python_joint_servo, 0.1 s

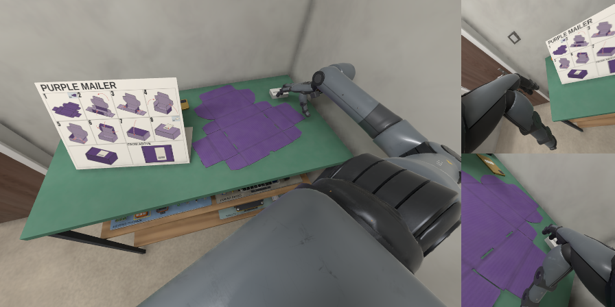R joints -22 64 24 97 76 -56 -12, 449 -616 59, 3 1 -100, 100 0 3, 96, tips 17 -36 106, 32 130 107, 6 131 107, -21 131 104. L joints -35 95 58 136 88 -74 43, 452 334 319, 0 0 -100, -100 0 0, 96, tips 17 13 122, 29 -106 123, 6 -107 125, -18 -107 121. Torso joints 664. Base. Head -35 55. Camera 110 -42 558, 47 -33 -82, -57 -82 0
right.servo_j([-0.377, 1.119, 0.421, 1.691, 1.319, -0.983, -0.214])
right.gripper.move(0.096)
right.move_thumb(0.017, -0.036, 0.106)
right.move_index(0.032, 0.130, 0.107)
right.move_middle(0.006, 0.131, 0.107)
right.move_ring(-0.021, 0.131, 0.104)
left.servo_j([-0.619, 1.651, 1.020, 2.368, 1.533, -1.292, 0.753])
left.gripper.move(0.096)
left.move_thumb(0.017, 0.013, 0.122)
left.move_index(0.029, -0.106, 0.123)
left.move_middle(0.006, -0.107, 0.125)
left.move_ring(-0.018, -0.107, 0.121)
torso.move(0.664)
base.move(0.000, 0.000, 0.000)
head.move(-0.609, 0.961)

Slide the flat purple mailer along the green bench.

right.servo_j([-0.305, 1.123, 0.328, 1.609, 1.279, -0.956, -0.196])
right.move_thumb(0.017, -0.036, 0.107)
right.move_index(0.031, 0.129, 0.107)
right.move_middle(0.006, 0.131, 0.108)
